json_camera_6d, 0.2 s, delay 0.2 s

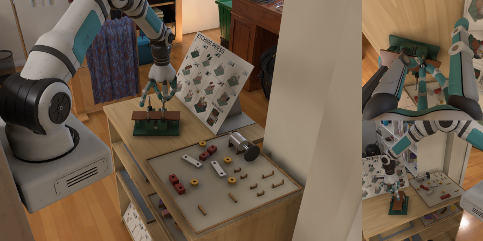R -71 -90 1450, 1 84 55, 76 35 -54, 12, tips 0 -13 145, 95 -30 143, 8 12 145, -8 11 146, -90 -29 145. Base. Camera 842, -1 -83 -55
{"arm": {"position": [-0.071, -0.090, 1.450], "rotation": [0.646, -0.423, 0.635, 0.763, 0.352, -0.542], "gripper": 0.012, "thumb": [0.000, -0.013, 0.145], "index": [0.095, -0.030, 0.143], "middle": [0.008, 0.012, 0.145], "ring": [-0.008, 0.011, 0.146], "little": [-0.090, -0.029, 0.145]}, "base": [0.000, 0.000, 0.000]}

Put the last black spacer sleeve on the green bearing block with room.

{"arm": {"position": [-0.070, -0.082, 1.455], "rotation": [0.646, -0.423, 0.635, 0.763, 0.352, -0.542], "gripper": 0.000, "thumb": [0.000, 0.000, 0.137], "index": [0.100, -0.032, 0.139], "middle": [0.000, 0.003, 0.138], "ring": [0.001, 0.000, 0.139], "little": [-0.089, -0.029, 0.145]}, "base": [0.000, 0.000, 0.000]}
